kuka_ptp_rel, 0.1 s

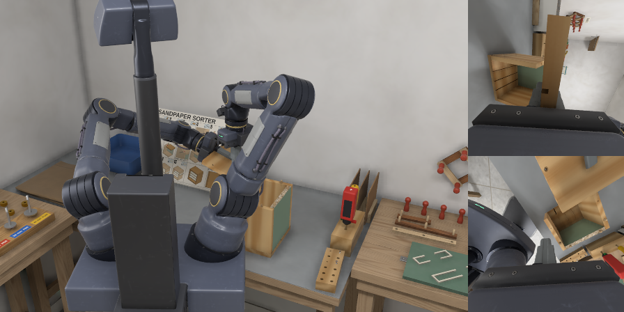R joints -21 -10 -2 124 -20 73 -13, 275 -202 326, 0 1 -100, 62 -78 -1, 0. L joints -1 70 35 73 23 56 -16, 460 -186 241, -39 -86 -33, -13 -30 95, 15. Torso joints 581. Base. Camera -1112 -225 1019, 90 2 -43, 2 -100 0

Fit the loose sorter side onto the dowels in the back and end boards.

R: PTP_REL {A1 1.56, A2 -1.66, A3 -4.29, A4 -0.50, A5 -1.84, A6 -0.02, A7 -10.53}
R: GRIP(0.2)
L: PTP_REL {A1 0.11, A2 3.36, A3 2.73, A4 1.18, A5 1.91, A6 -2.84, A7 -3.01}
L: GRIP(0.0)
